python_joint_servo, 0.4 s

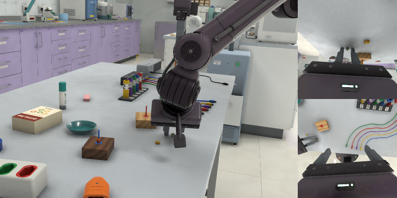R joints 25 -10 -16 79 -6 -106 25, 548 -49 223, 0 0 -100, 0 -100 0, 110. L joints 52 16 -105 16 -31 55 21, 544 175 16, 4 -71 -70, 100 6 0, 22. Torso joints 931. Camera 532 974 313, 9 -96 -26, -99 -11 5
right.servo_j([0.443, -0.170, -0.285, 1.380, -0.104, -1.851, 0.430])
right.gripper.move(0.110)
left.servo_j([0.899, 0.280, -1.829, 0.277, -0.541, 0.951, 0.375])
left.gripper.move(0.022)
torso.move(0.931)

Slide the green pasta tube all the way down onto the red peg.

right.servo_j([0.445, -0.171, -0.283, 1.377, -0.104, -1.851, 0.428])
left.servo_j([0.898, 0.277, -1.832, 0.273, -0.540, 0.950, 0.379])
left.gripper.move(0.004)
